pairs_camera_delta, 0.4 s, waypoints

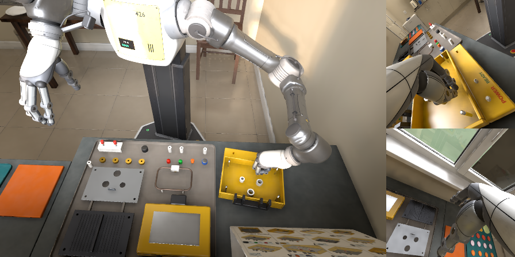R -318 -66 567, 0 64 77, -30 74 -61, 104, tips 9 -10 133, 25 112 135, 7 113 135, -11 113 131. L 269 161 891, 0 63 78, 98 15 -12, 0, tips 18 -45 134, 26 -55 135, 7 -54 135, -11 -44 70. Base. Camera 836, 0 -64 -77

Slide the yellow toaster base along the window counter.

R: position x=+0 y=+0 z=+0 rotation rx=-0.1 ry=+0.1 rz=+0.0 | L: position x=+0 y=-5 z=+5 rotation rx=-0.1 ry=+0.1 rz=-0.1 thumb thumb_x=+0 thumb_y=-2 thumb_z=+0 index index_x=+0 index_y=+2 index_z=+0 middle middle_x=+0 middle_y=+1 middle_z=-1 ring ring_x=+0 ring_y=+0 ring_z=-5 | base forward=+0 left=+0 turn_left=+0.0
